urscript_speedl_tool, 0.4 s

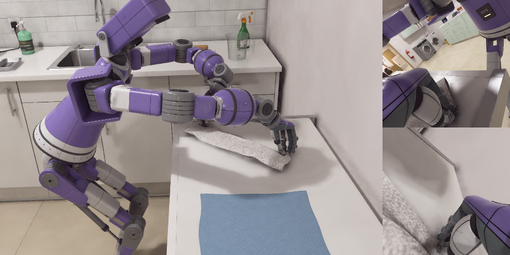R 314 695 1188, 26 94 -23, 66 1 75, 1, tips 15 30 124, 22 46 124, 5 45 123, -13 46 122. L 25 694 1428, -11 98 -16, 58 19 79, 5, tips 15 -36 125, 22 -50 126, 4 -62 124, -13 -54 122. Camera 712, -1 45 89, 100 3 0

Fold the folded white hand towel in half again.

speedl(in_tool([-0.017, -0.005, -0.044, 0.01, 0.00, 0.00]), a=5) # right
rq_move(255) # right
set_thumb([0.001, 0.004, 0.000]) # right
set_index([0.000, 0.000, 0.000]) # right
set_middle([0.000, -0.005, 0.001]) # right
set_ring([0.000, 0.000, 0.000]) # right
speedl(in_tool([0.001, -0.013, -0.046, 0.00, 0.00, 0.00]), a=5) # left
rq_move(255) # left
set_thumb([0.002, -0.003, -0.001]) # left
set_index([-0.001, 0.003, -0.001]) # left
set_middle([0.000, 0.000, 0.000]) # left
set_ring([0.000, 0.000, 0.000]) # left
